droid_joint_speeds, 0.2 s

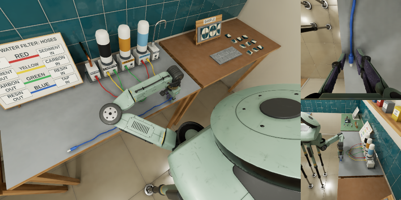R joints -46 96 68 135 -110 -91 -3, 515 -163 876, -1 -17 -98, 100 2 -1, 30. Torso joints 571. Base. Camera 195 289 1616, 42 -36 -83, -52 -84 11

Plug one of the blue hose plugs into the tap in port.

[0.01, -0.03, 0.07, 0.02, 0.07, 0.03, -0.01, 0.75, 0.000, 0.000, 0.000, 0.00]
